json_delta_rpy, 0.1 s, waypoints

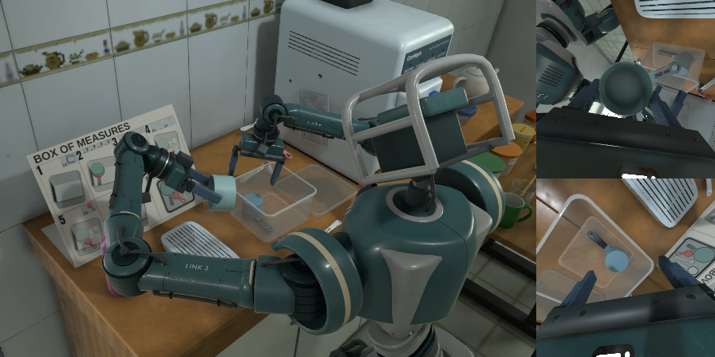R 522 -1 151, 6 21 -98, 47 86 21, 109. L 444 174 230, -43 -72 -55, 90 -35 -25, 84. Base. Camera -353 658 956, 62 -51 -59, -59 -80 6

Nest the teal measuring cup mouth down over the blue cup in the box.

{"right": {"position": {"x": -17.1, "y": 18.9, "z": 15.0}, "rotation": {"roll": 15.8, "pitch": -4.8, "yaw": 4.1}}, "left": {"position": {"x": 10.1, "y": -9.9, "z": 18.0}, "rotation": {"roll": -8.7, "pitch": 3.0, "yaw": -0.3}, "grip": 0.71}, "base": {"forward": 0.0, "left": -0.1, "turn_left": 0.0}}
